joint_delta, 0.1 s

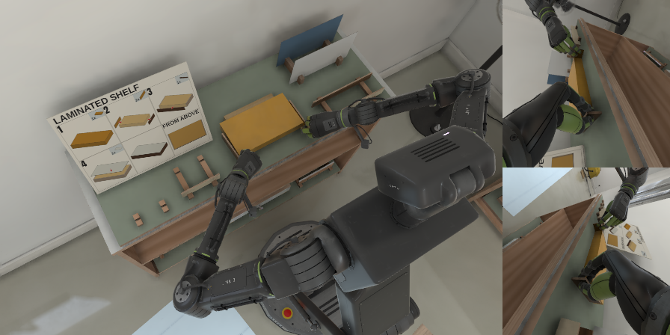R joints 72 58 -108 119 31 -18 -6, 432 -126 47, 57 5 -82, 0 100 7, 0, tips 15 38 124, 24 53 125, 6 54 125, -10 43 56, -22 42 51. L joints 18 53 -44 122 45 -37 -40, 430 140 49, 59 -1 -81, -13 99 -10, 0, tips 15 -36 124, 23 -51 126, 6 -53 125, -10 -43 56, -22 -42 51. Torso joints 437. Base. Camera 24 417 1222, 30 -23 -93, -50 -86 5

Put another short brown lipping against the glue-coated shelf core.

R500500500500500500500499t501506498i499497499m500497498r500500500l500500500 L500500500500501500500499t502493498i500502499m500502499r500500500l500500500 B500500500
